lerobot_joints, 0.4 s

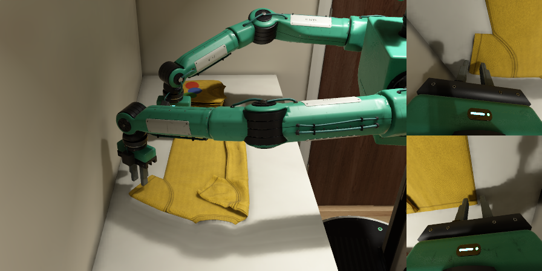R joints 95 3 -115 49 -70 75 -51, 755 -29 35, 0 0 -100, 100 6 0, 28. L joints 91 18 -109 39 -75 79 -100, 811 257 36, 0 0 -100, -87 49 0, 28. Torso joints 554. Base. Camera 492 1264 862, 11 -83 -54, -99 -12 -1
{"right_j1.pos": 94.5, "right_j2.pos": 3.4, "right_j3.pos": -114.8, "right_j4.pos": 49.0, "right_j5.pos": -70.1, "right_j6.pos": 74.7, "right_j7.pos": -51.5, "right_grip.pos": 26, "left_j1.pos": 90.9, "left_j2.pos": 18.4, "left_j3.pos": -108.8, "left_j4.pos": 39.4, "left_j5.pos": -75.2, "left_j6.pos": 78.8, "left_j7.pos": -100.0, "left_grip.pos": 25, "t1.pos": 554.1, "forward.pos": 0.0, "left.pos": 0.0, "turn_left.pos": 0.0}

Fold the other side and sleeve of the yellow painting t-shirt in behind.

{"right_j1.pos": 93.7, "right_j2.pos": 3.8, "right_j3.pos": -115.2, "right_j4.pos": 49.7, "right_j5.pos": -70.6, "right_j6.pos": 73.6, "right_j7.pos": -51.0, "right_grip.pos": 26, "left_j1.pos": 89.9, "left_j2.pos": 18.1, "left_j3.pos": -108.7, "left_j4.pos": 38.7, "left_j5.pos": -75.3, "left_j6.pos": 78.0, "left_j7.pos": -100.3, "left_grip.pos": 25, "t1.pos": 554.1, "forward.pos": 0.1, "left.pos": -0.2, "turn_left.pos": 0.0}
